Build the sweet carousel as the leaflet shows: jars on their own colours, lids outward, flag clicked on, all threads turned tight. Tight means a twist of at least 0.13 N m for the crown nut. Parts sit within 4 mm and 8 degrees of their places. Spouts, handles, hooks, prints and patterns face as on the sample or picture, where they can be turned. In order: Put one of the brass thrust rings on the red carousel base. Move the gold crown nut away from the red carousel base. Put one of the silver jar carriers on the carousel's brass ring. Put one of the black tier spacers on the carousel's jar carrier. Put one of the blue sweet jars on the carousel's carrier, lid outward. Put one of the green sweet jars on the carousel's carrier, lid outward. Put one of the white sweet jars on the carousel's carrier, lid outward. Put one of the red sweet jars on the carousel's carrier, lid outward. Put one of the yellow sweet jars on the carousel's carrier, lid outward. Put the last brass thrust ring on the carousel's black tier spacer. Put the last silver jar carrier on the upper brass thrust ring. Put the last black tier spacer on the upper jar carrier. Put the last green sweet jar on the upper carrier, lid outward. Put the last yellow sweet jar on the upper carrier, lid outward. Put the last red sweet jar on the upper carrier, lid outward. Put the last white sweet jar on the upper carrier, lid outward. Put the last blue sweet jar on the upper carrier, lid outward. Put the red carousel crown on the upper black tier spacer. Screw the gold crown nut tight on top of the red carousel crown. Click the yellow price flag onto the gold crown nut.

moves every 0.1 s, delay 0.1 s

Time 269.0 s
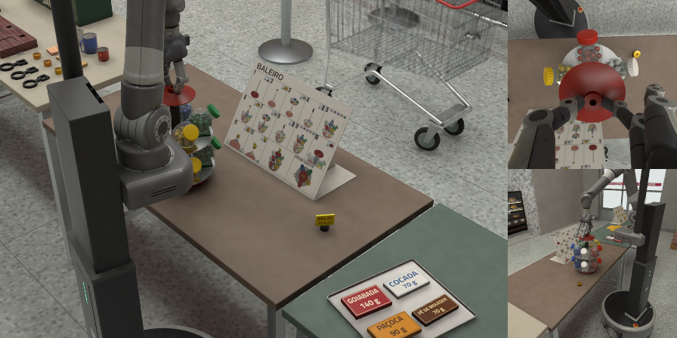C535 R435789767498600501441498580027t500474675i530602674m500525678r470595677e436663686

R500511500
R500511500
R500511500
R500511499
R500510499
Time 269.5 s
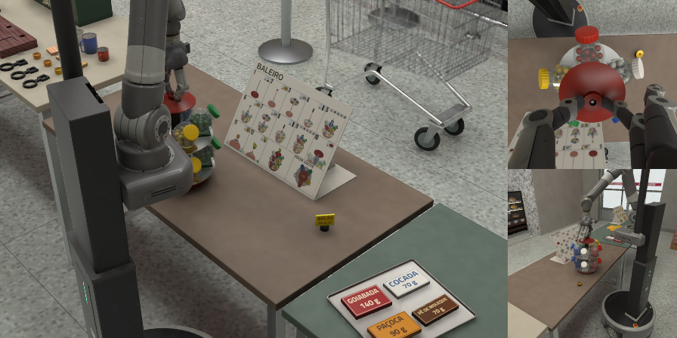C535 R435795767498600501441498580027t500474675i530602674m500525678r470595677e438664689

R500509500
R500505500
hold
hold
hold
hold
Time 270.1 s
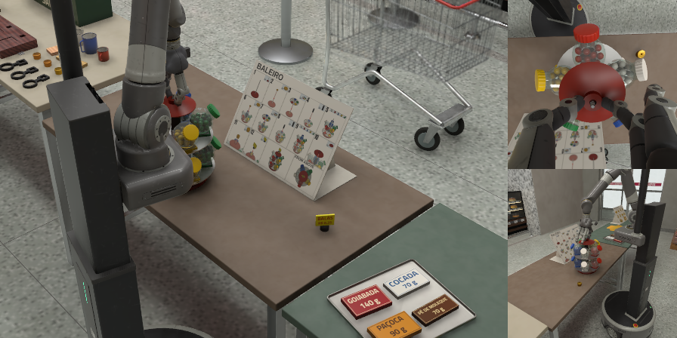C535 R435798767498600501441498580027t500474675i530602674m500525678r470595677e438665691

hold
Rt500512496i500503498m500481493
Rt500501500i500501500m500499500
Rt500498500m500501500
R500501500t500497500i500501499m500502500
Rt500496500m500503500
Rt500493500i500507496m500506500r500509496
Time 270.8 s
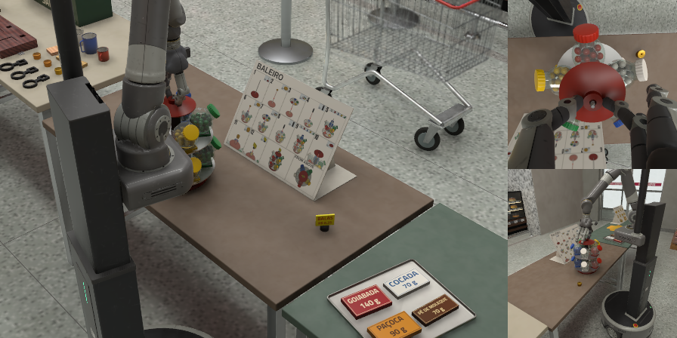C535 R435798767498600501441498580033t500472675i530601674m500528678r470595677e438665691

Rt500493500i500515490m500506500r500517491
Rt500493500i500517488m500503500r500517490
Rt500495500i500514490r500514491
Rt500499500i500508493r500512491
Ri500505495r500510492
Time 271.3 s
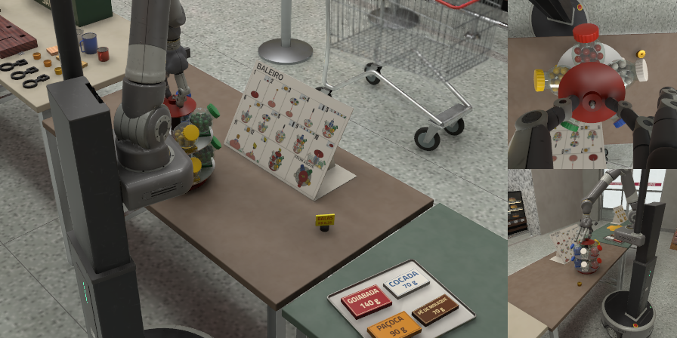C535 R435798767498600501441498580047t500463676i530620662m500533678r470615665e439665691

Rt500502500i500505496r500507493
Ri500505496r500505496
hold
Ri500504497
R500497500
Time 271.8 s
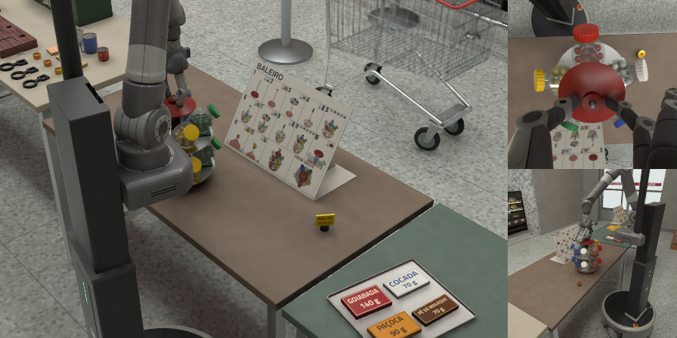C535 R435798767498600501441498580045t500465676i530623658m500533678r470625657e439665691

R500492500
R498484501
R495475503
R487475507
R476482514
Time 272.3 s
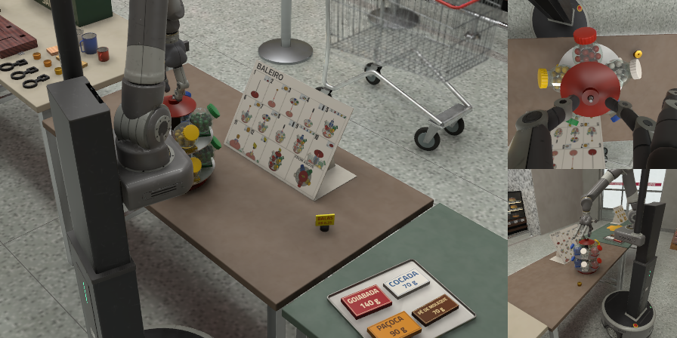C535 R433789768498600502441497580045t500465676i530624658m500533678r470625657e436663686

R465490521
R456496526
R453503527501499500500
R453513527
R455523526
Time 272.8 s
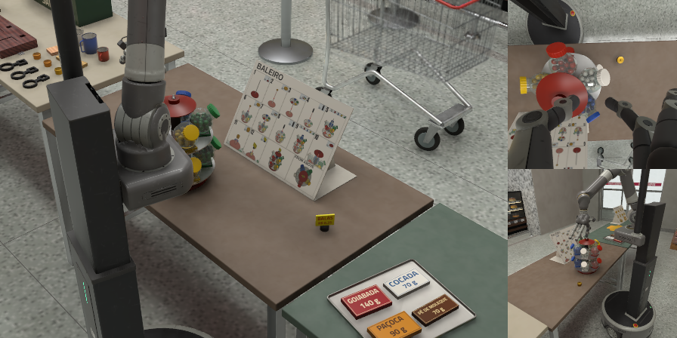C535 R414786780498600502440498580045t500465676i530624658m500533678r470625657e435666696

R458532524
R462538522
R466541519
R470545517502500501500
R475549515
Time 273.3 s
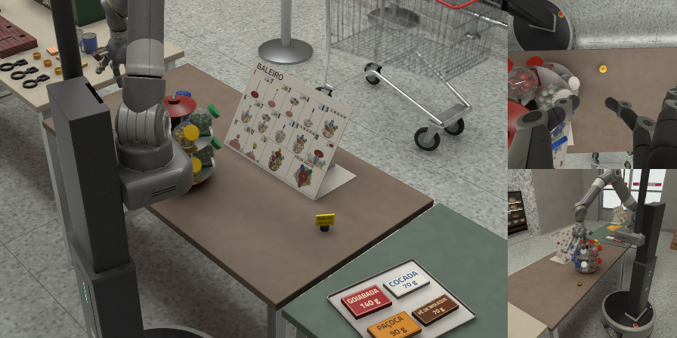C535 R390806793498600501440498580045t500465676i530624658m500533678r470625657e428682723

R480552512
R485555509
R490556505
R496556503
R499552501
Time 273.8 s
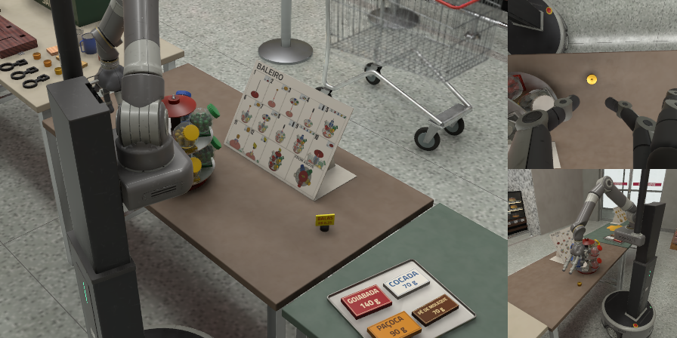C535 R381833799498600502440497580045t500465676i530624658m500533678r470625657e422696737

R501544500
R502532499
R501520499
R501511500
hold
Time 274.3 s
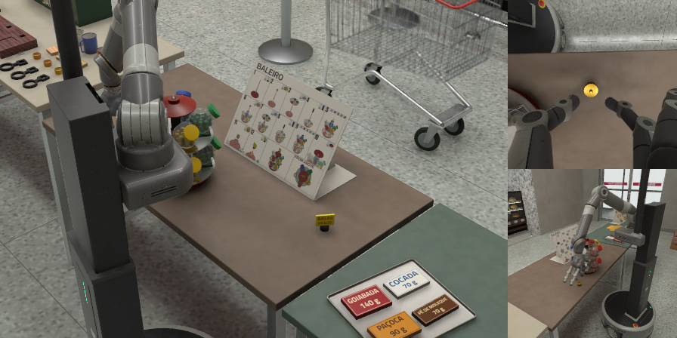C535 R380855799498600502440497580045t500465676i530624658m500533678r470625657e418710746

hold
hold
hold
hold
R500503500
R501508500
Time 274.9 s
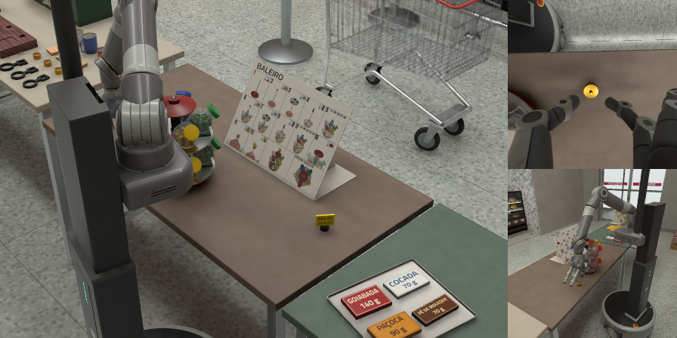C535 R380855799498600503440496580045t500465676i530624658m500533678r470625657e418710746

R501515500
R500520500
R500522499
R500521499
R500515500
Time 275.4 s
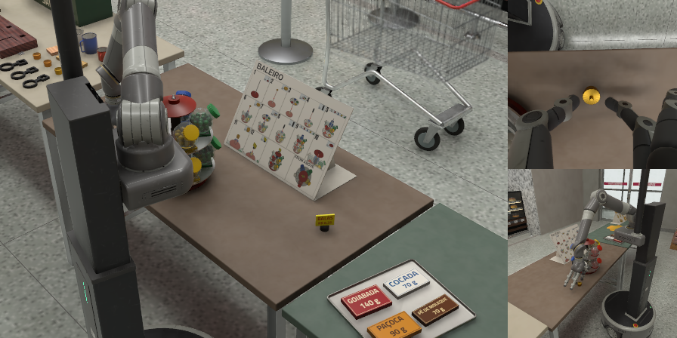C535 R381865799498600503440497580045t500465676i530624658m500533678r470625657e416718749

R500509500
R500504500
hold
hold
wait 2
Rt500504500m500495500
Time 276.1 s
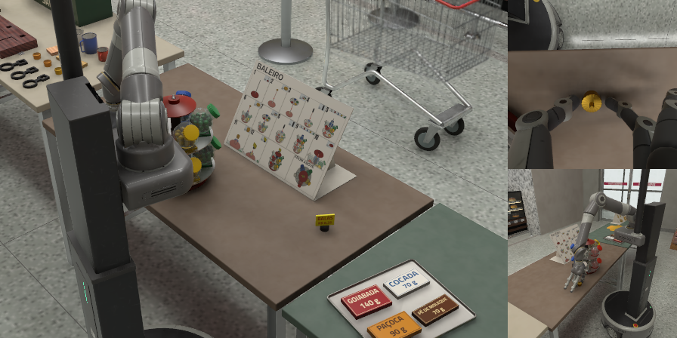C535 R381869799498600503440496580045t500465676i530624658m500533678r470625657e416720750

hold
Rt500504500m500495500
Rt500504500m500495500
Rt500504500m500495500
Rt500499500m500495500
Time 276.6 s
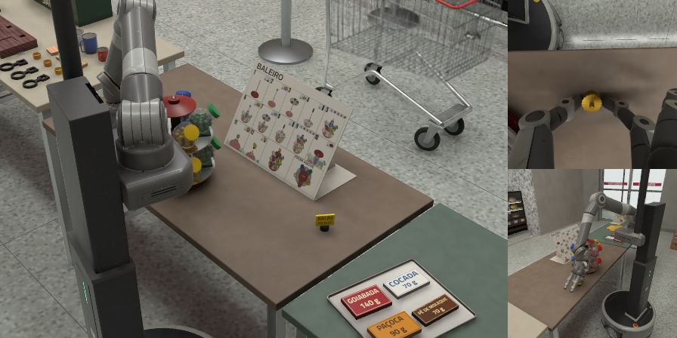C535 R381869799498600503440496580032t500470676i530624658m500526678r470625657e416719750

Rt500503499m500494498
Rt500512496i500498502m500481493r500496503
Rt500522493i500494505m500470487r500493506
Rt500524491i500491508m500466484r500493506
R500496500t500524491i500491507r500492506
R500491500i500492506m500466484r500492506
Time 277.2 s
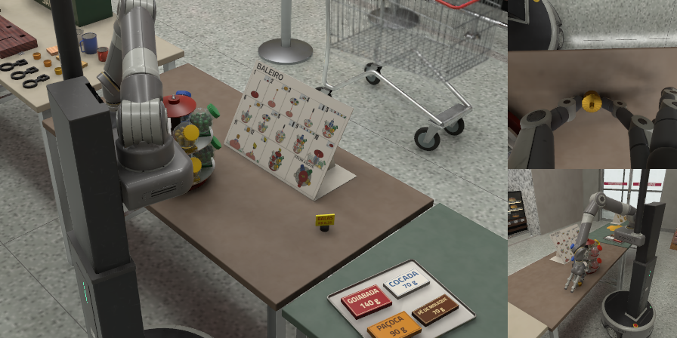C535 R380869799498600503440496580028t500472675i530615665m500524677r470617664e416719750

R500482499i500494504r500492506
R501471499r500492505
R501458500r500492505
R500449500i500502498r500493504
R500444500r500493504
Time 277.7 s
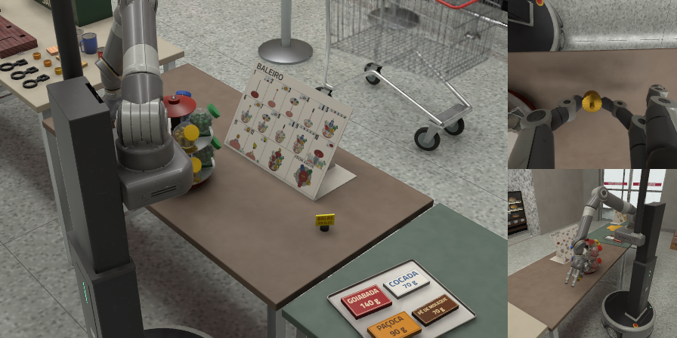C535 R381853799498600503440496580028t500472675i530604673m500524677r470605671e418710746

R503443501499498500500
R507444502499495500500
R514448504499492499500r500497501
R518456505500489500500
R518468505500488500500
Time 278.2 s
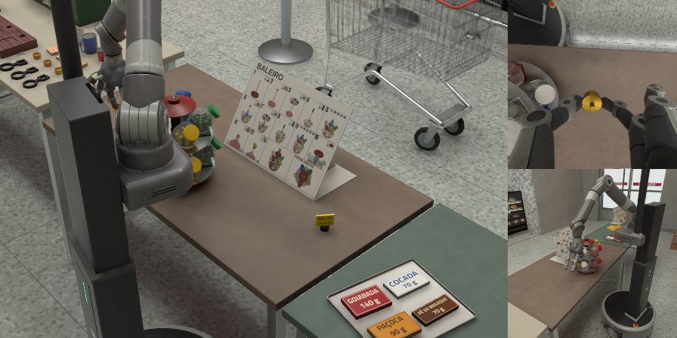C535 R385823800498600503433496574028t500472675i530602674m500524677r470598675e425692734

R516479504499490500500r500497501
R511486504499493500500
R511488502499492500500
R516485500500489499500
R523478496500483500500
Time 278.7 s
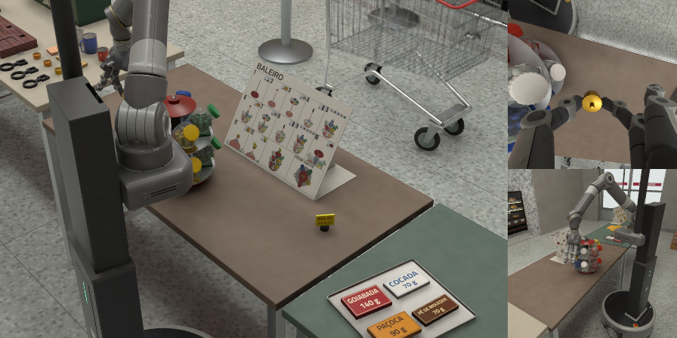C535 R393813802497600502420496560028t500472675i530602674m500524677r470595676e432688729

R530472489500476500500
R535469482500473500500
R535469476500471500500
R534470471499470500500
R533471468499470499500
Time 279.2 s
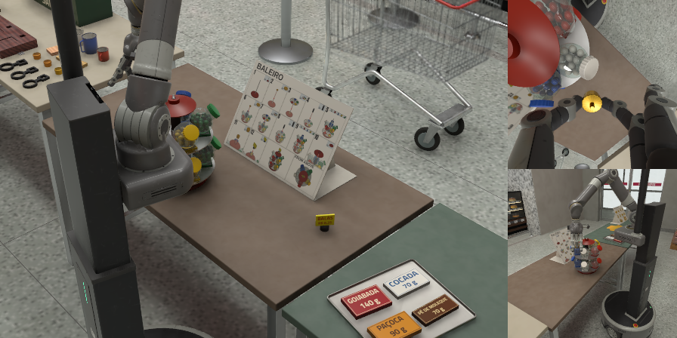C535 R412796792496600501400496509028t500472675i530602674m500524677r470595676e446676712

R533472466499470499500
R532472464499470500500
R530473466499472500500
R528476469499474500500
R523483474499479499500
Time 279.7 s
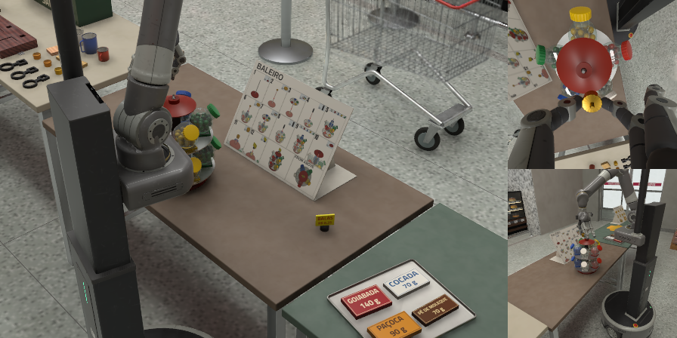C535 R429781773496600499411496455028t500472675i530602674m500524677r470595676e446665688

R517491481499484499500
R511500488499490500500
R505507495499495500500
R502508498
hold
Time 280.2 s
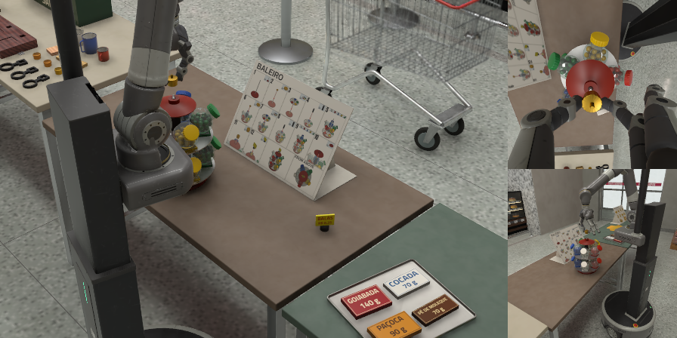C535 R434781767497600498420496440028t500472675i530602674m500524677r470595676e444663683

hold
hold
hold
hold
R500505500
R500511501499500500500
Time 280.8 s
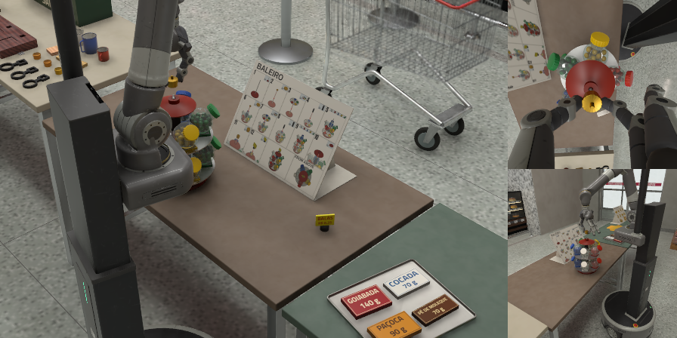C535 R434782767497600498420497440028t500472675i530602674m500524677r470595676e445664684

R500515501
R500516501
R500513500
R500509499
R500507499
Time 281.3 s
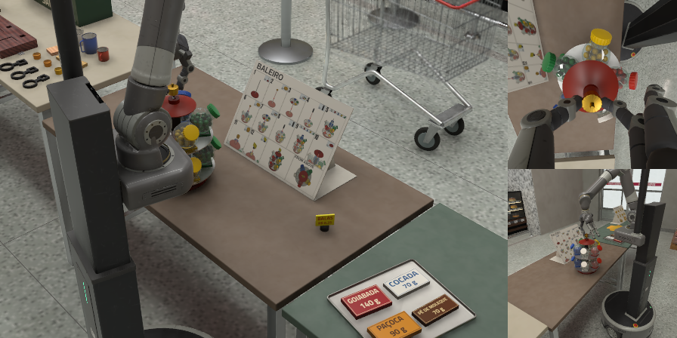C535 R434789767497600497420496440028t500472675i530602674m500524677r470595676e449666688

R500505500
hold
R500500499
hold
hold
hold
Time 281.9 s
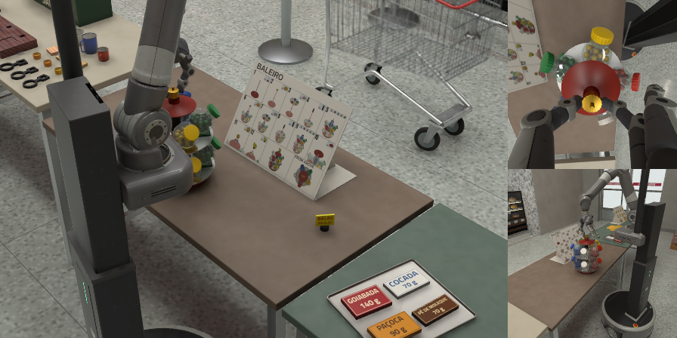C535 R434792767497600497420496440028t500472675i530602674m500524678r470595676e450666689

Rt500518494m500472489
Rt500515495m500476491
R500500499500504500500t500513496m500480493
R500500500500512500500t500511497m500482494
R500500500500524500500t500510497m500484495
R500500500501538500500m500485495
R500500500501546500500t500509498m500486496
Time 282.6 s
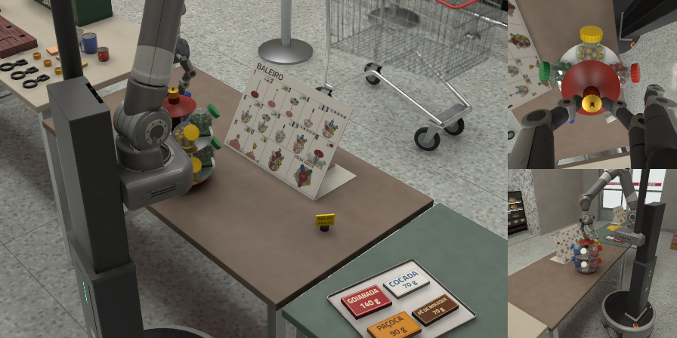C535 R434792768496600499404496473029t500471675i530602674m500524678r470595676e447665689

R500500500500548500500m500487496
R500501500500549500500t500508498m500488496
R500501500500549500500
R500500500500548500500
R500501500500547500500m500489497
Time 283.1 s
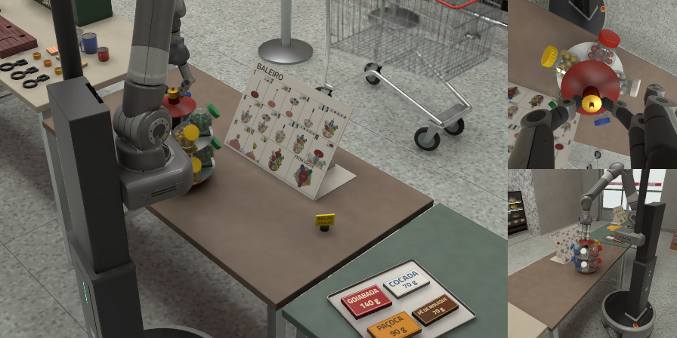C535 R435792768497600502416496555030t500471676i530602674m500524678r470595676e442664687

R500501500500547500500
R500500500500547500500
R500501500500547500500
R499501500500547500500
R499500500500546500500
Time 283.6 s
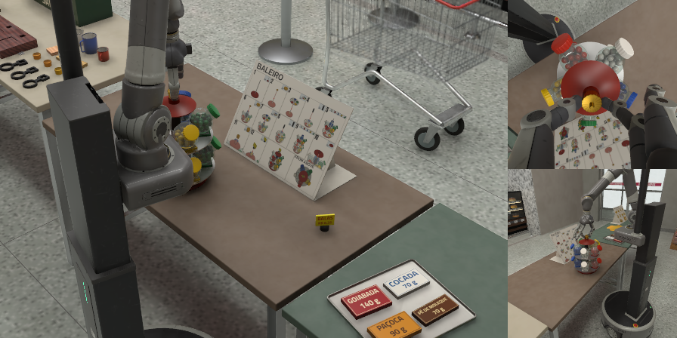C535 R435792768499600503492497600030t500471676i530602674m500524678r470595676e438663687

R500501500500546500500
R499501500500546500500
R499500501500546499500
R500501501500547499500
R500501501501547500500
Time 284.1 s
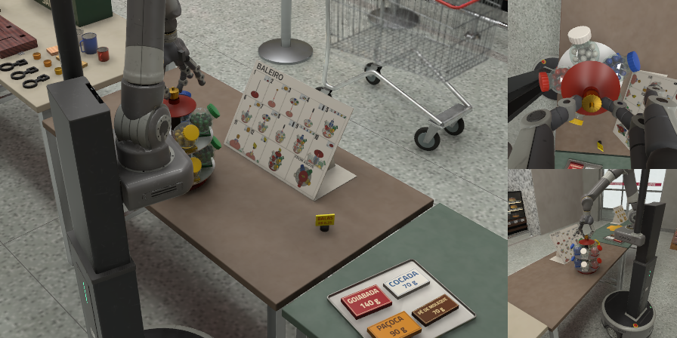C535 R435792767503600502579497561030t500471676i530602674m500524678r470595676e435663688

R500501501501548500500
R500501501500548500500
R500501501500549500500
R500501501500549500500
R500501501500550500500
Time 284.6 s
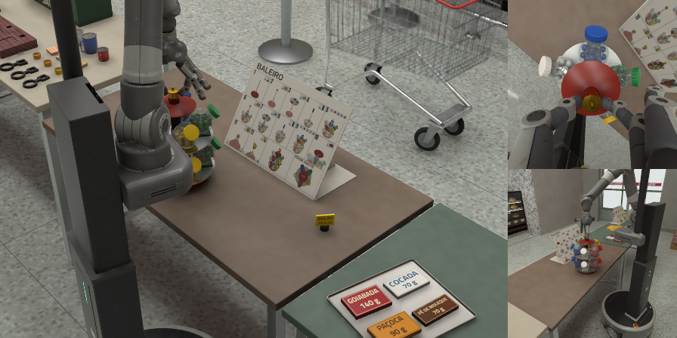C535 R435792767503600499596496472030t500471676i530602674m500524678r470595676e433663689

R500501501500551500500
R500501501500551500500
R501501501500551500500
R501501501500550500500
R501501500500546500500
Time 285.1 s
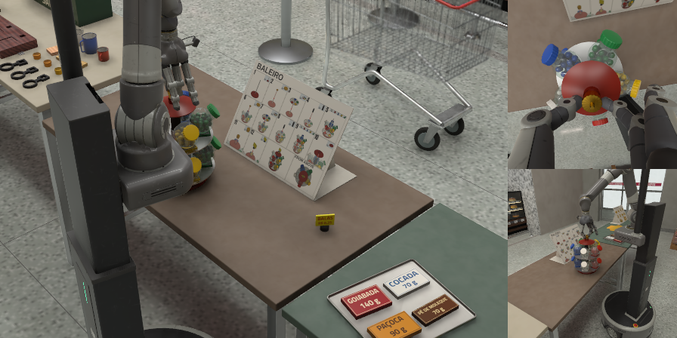C535 R435792767501600496530496405030t500471676i530602674m500525678r470595676e432664691

R501501500500534500500
R501501500500521499500
R501501500500510499500
R501501500500503500500
hold
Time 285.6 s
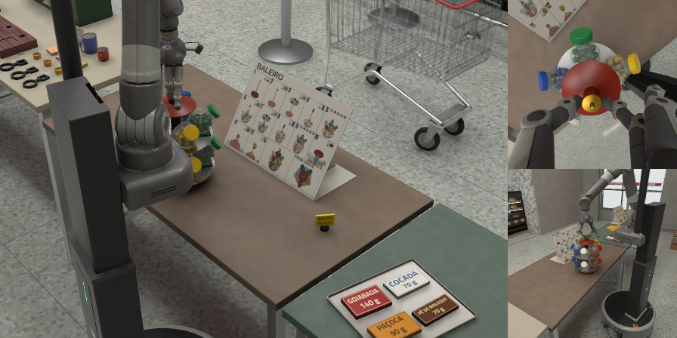C535 R434792767500600496493496400030t500471676i530602674m500525678r470595676e431664691

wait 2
Rt500505499i500504497m500492498
Rt500502500i500502499m500498500
Rt500499500i500501500m500501500
Rt500498500m500502500
Rt500496500m500503500
Rt500495500i500502499m500505500r500502499
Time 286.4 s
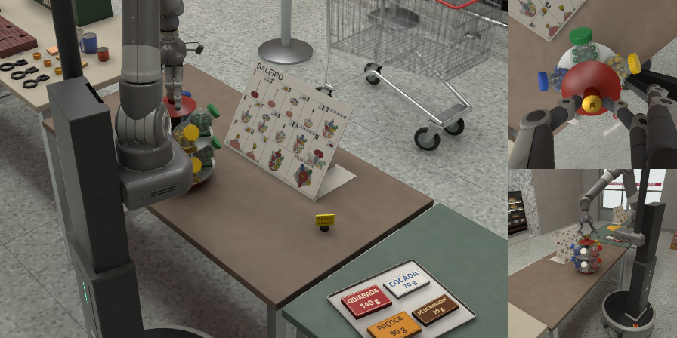C535 R435792767500600496493496400035t500469676i530602674m500527678r470595676e431664691

Rt500495500i500512492m500506500r500515492
Rt500498500r500517491
Rt500499500i500515489r500516490
Ri500510492r500515489
R500500500500498500500r500512490
